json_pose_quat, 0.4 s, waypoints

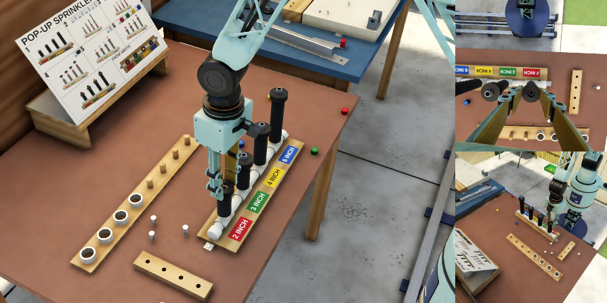R 668 68 166, 0 0 -100, 10 100 0, 49. Camera 252 834 1109, 34 -64 -69, -88 -47 0
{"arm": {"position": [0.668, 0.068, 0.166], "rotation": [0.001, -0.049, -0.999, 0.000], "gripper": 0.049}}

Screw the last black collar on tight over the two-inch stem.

{"arm": {"position": [0.667, 0.069, 0.162], "rotation": [0.000, -0.049, -0.999, 0.001], "gripper": 0.043}}
